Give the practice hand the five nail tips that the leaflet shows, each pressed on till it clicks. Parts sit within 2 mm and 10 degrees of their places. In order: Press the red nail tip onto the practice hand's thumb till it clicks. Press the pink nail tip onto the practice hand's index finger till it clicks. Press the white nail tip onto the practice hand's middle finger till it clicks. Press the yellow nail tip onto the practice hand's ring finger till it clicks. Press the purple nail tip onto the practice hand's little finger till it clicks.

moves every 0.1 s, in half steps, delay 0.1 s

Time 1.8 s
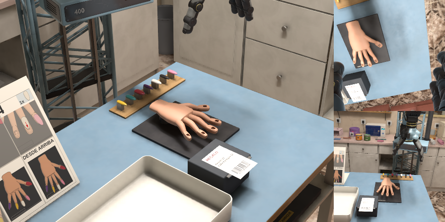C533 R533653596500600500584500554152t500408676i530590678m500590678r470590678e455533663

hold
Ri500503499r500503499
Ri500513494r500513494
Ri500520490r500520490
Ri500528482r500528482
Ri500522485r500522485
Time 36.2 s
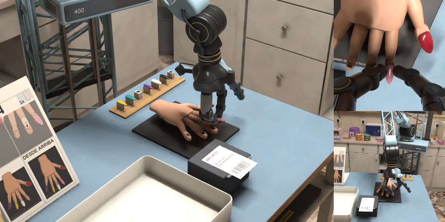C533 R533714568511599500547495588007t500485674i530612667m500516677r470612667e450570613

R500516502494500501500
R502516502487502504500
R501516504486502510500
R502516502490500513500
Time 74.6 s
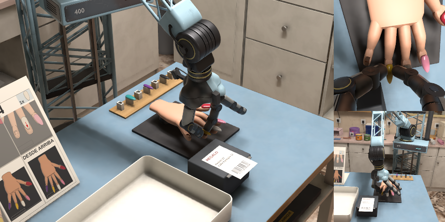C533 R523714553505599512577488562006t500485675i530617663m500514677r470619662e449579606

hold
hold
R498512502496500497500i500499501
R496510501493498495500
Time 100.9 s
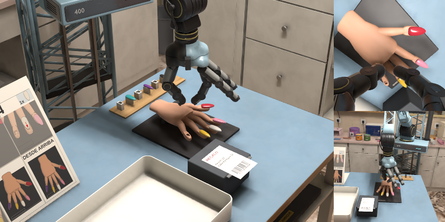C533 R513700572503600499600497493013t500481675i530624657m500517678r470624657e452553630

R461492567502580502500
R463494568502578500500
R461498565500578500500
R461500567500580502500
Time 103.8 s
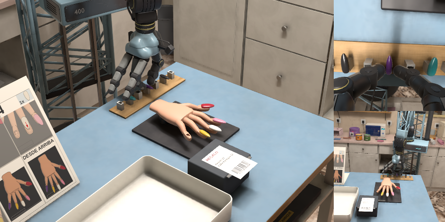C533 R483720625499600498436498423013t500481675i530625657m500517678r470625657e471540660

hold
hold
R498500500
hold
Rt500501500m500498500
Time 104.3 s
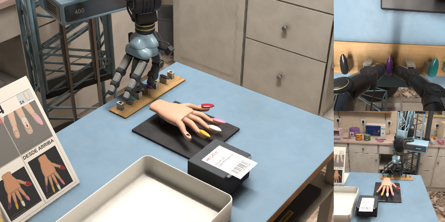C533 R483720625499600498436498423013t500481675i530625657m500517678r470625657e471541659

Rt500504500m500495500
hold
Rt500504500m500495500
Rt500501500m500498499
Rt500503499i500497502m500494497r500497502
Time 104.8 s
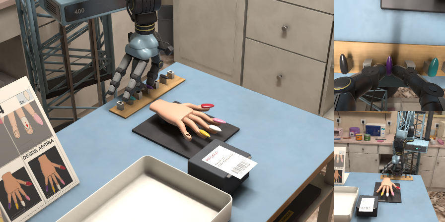C533 R483720625499600498436498423007t500483676i530625657m500514679r470625657e471541659

Rt500505497i500493506m500490495r500493506
Rt500507497i500493506m500488495r500493506
Ri500492506r500492506
R500498500i500492506r500492506
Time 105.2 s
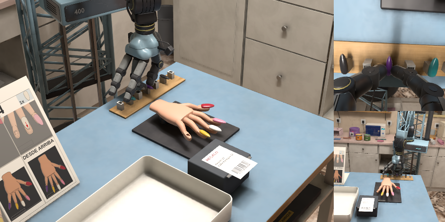C533 R483720625499600498436498423005t500484675i530620661m500512677r470620661e471541659

R500494500i500492506r500492506
R500490500i500492505r500492505
R500486500i500492505r500492505
R500488500i500492505r500492505
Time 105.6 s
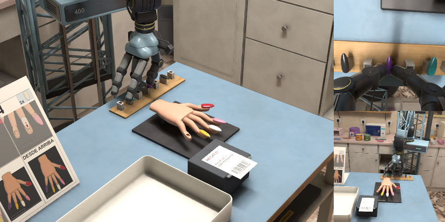C533 R483719625499600498436498424004t500484675i530609669m500512677r470609669e470540660

R500492500i500492505r500492505
Ri500492504r500492504
hold
hold
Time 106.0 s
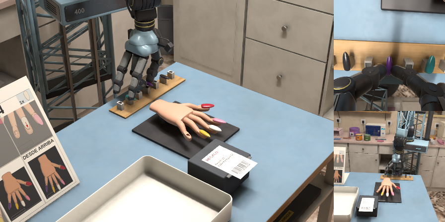C533 R483717625499600498436498424004t500484675i530599674m500512677r470599674e469539662

R500486500i500496501r500496501
R503470496
R508450483500504500500
R516440460500508500500
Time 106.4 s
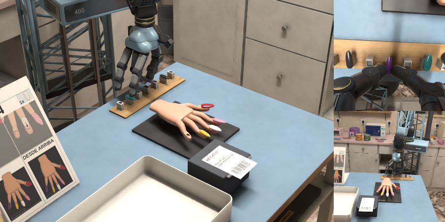C533 R483713624499600498435498424004t500484675i530594676m500512677r470594676e468537664

R528440431500512500500e485488518
R534450410500516500500e501502496
R540464396500520502500e519516478
R543476393500520502500e531526466
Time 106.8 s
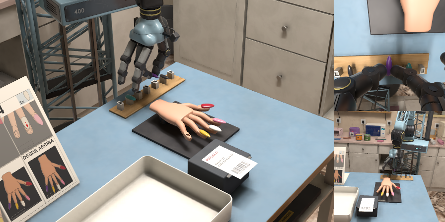C533 R489701609499600498428498430004t500484675i530594676m500512677r470594676e465535669

R543484391498520500500
R543492389498522500500
R543500391500522500500
R545506391500520500500
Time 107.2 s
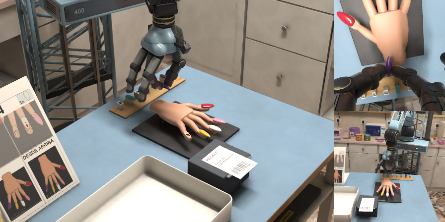C533 R498698586498600499418497443005t500484675i530594676m500512677r470594676e473541660

R543512391498520498500
R541520395496520497500
R534528412498516500500
R525532435498512500500
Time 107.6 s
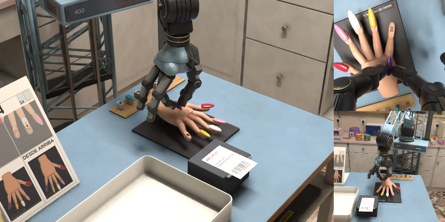C533 R507701564498600499411498455004t500484675i530594676m500512677r470594676e482553648

R515528464
R506522483
R501512496
R500506500
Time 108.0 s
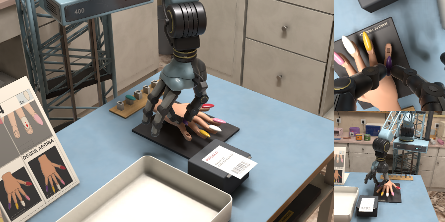C533 R510707557498600499409497458004t500484675i530594676m500512677r470594676e486561641

hold
hold
R506504487
R511508475500502500500
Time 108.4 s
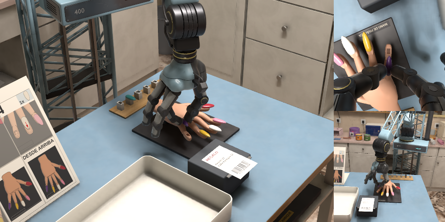C533 R510707557498600499409497458004t500484675i530594676m500512677r470594676e486561641

R514514470
R513516476t500507497m500490496
R508514485
R503512494
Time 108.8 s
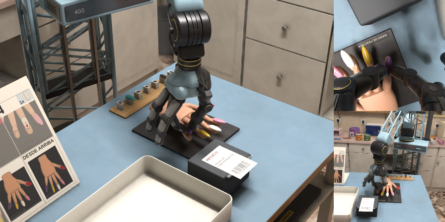C533 R513710551498600499409497459004t500484675i530594676m500512677r470594676e488566637

R502508500
hold
hold
hold
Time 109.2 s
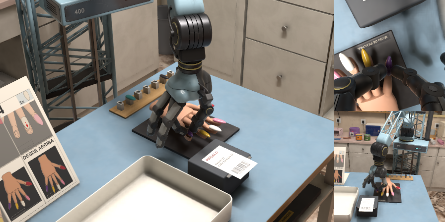C533 R513712551498600499409497459004t500484675i530594676m500512677r470594676e489567636

R500500500
R500502500
R500506500
R500508500
R500508500
R500506500
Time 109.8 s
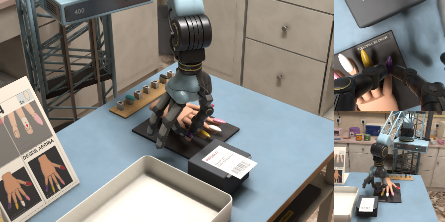C533 R513713551498600499409497459004t500484675i530594676m500512677r470594676e489568636

hold
hold
hold
R500504500
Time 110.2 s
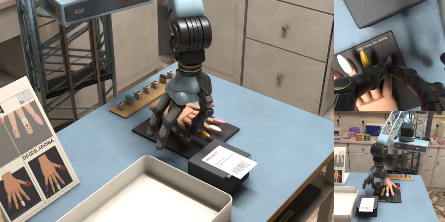C533 R513713551498600498409497459004t500484675i530594676m500512677r470594676e489568635

R500506500
hold
hold
R502506502t500508497i500501500m500488496r500501500
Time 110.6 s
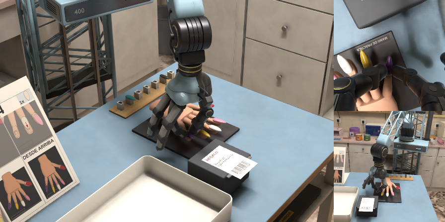C533 R513713551498600498409497459004t500484675i530594676m500512677r470594676e489568635

Rt500511496m500484494
R502510502m500483493
R502512502
R502514502
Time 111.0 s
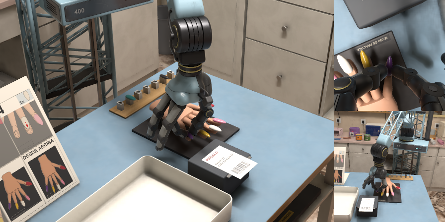C533 R513714551498600498409497459004t500485675i530595676m500513678r470595676e489569635

R502518500
R502520500
R502520500
hold
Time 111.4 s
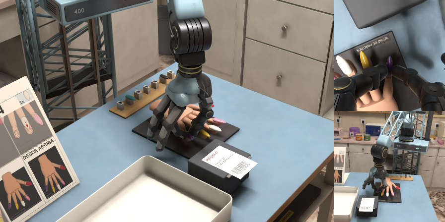C533 R513714551498600498409497459004t500485675i530595676m500513678r470595676e490569635

Rt500508497m500484493
Rt500504499i500503499m500490497r500503499
Rt500502500i500508496m500493498r500509496
Ri500511494r500511494
R500508502i500511494r500511494
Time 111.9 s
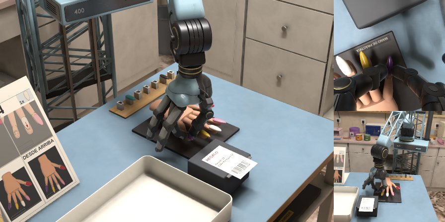C533 R513715551498600498409497459004t500485675i530597675m500513677r470597675e490569635

R500502502
R502498502i500505497
R502494500t500503499i500502499
R502494500
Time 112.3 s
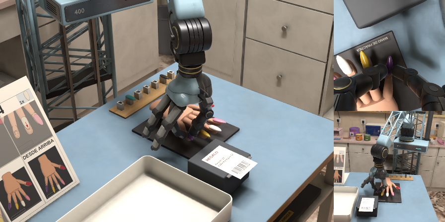C533 R513714551498600498409497459005t500485675i530609669m500514678r470609669e489569635

Rm500492497
Ri500499501m500492497
R500498502
Rr500499500
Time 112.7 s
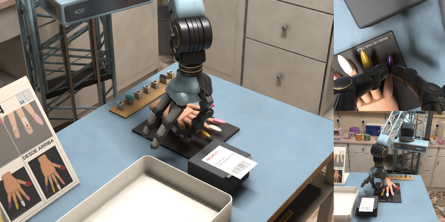C533 R513714551498600499409497459003t500486675i530610669m500513678r470609669e489568635

hold
R502500500m500495498
Rt500501500m500499500r500501500
Rt500499500m500501500
Rm500502500
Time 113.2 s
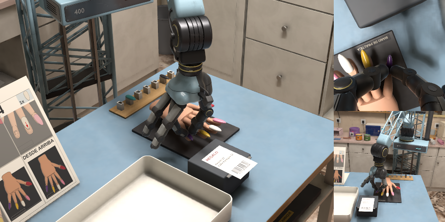C533 R513713551498600498409497459001t500487675i530609669m500511677r470609669e489568636

Rt500498500
Rt500497500m500502500
Rt500496500m500503500
Rt500497500m500504500
hold
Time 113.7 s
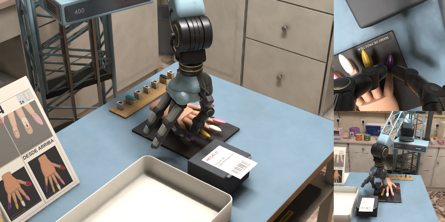C533 R514713551498600499409497459008t500483675i530609669m500515677r470609669e489568636

Ri500505497r500504497
Rt500498501i500510493r500510493
R500498500i500511492m500501501r500512491
R500492500t500498501r500510492
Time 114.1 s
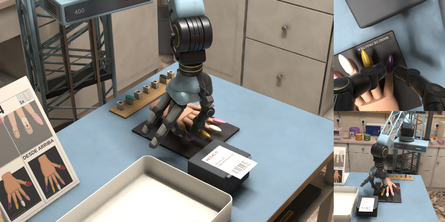C533 R514713551498600499409497459012t500482675i530616665m500517677r470615665e489568636

R500482500i500505496r500506494
R500472500i500505496r500504496
R500462500i500505496
R498460500t500499500
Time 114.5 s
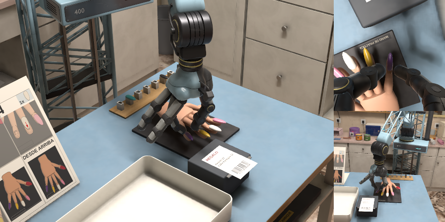C533 R514709551498600498409497459014t500481676i530622660m500518678r470623658e489567637

R498472500r500501499
hold
hold
hold
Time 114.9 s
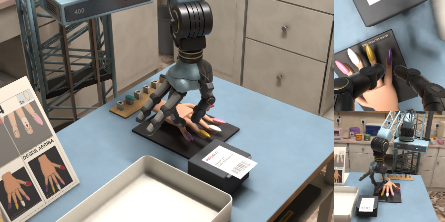C533 R514704551498600498409497459015t500480676i530624657m500518678r470624657e487564639

R500488500t500498500m500502500
R502474502t500495500m500505500
R509452505t500492500m500508500
R519436511t500489500m500511500
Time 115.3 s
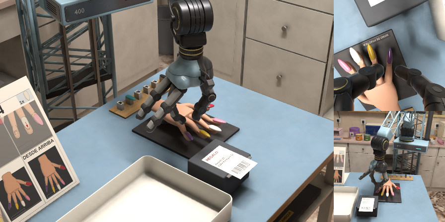C533 R514701552498600499409497459020t500477676i530624657m500521678r470624657e487563640

R530418514t500488500m500512500
R538414519t500487500m500512500
R534422517t500487500m500512500
R526438514t500487500m500512500
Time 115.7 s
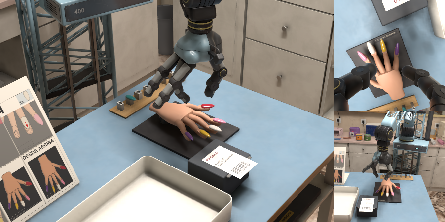C533 R520684555498600498409497459046t500464676i530624657m500534678r470624657e486556647

R515458508t500488500m500512500
R508474503t500488500m500512500
R504488501t500488500m500512500
Rt500490500m500509500
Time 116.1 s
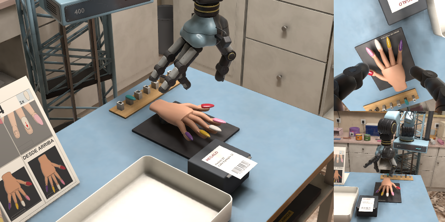C533 R523676556498600498409497459074t500451676i530624657m500548678r470624657e485553651

hold
R500500500
hold
hold
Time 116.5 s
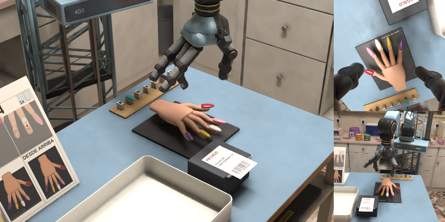C533 R523676556498600499409497459088t500443676i530624657m500555678r470624657e485553651

hold
hold
hold
hold
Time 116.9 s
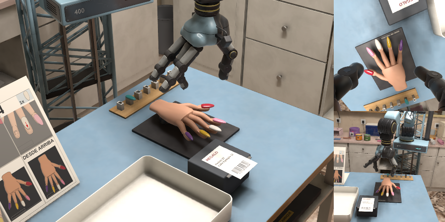C533 R523676556498600499409497459089t500443676i530624657m500555678r470624657e485553651

hold
hold
hold
hold
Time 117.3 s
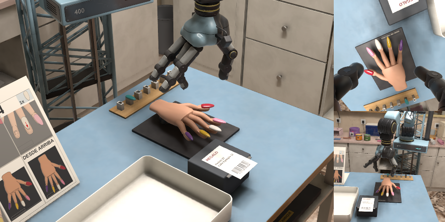C533 R523676556498600499409497459089t500443676i530624657m500555678r470624657e485553651

done
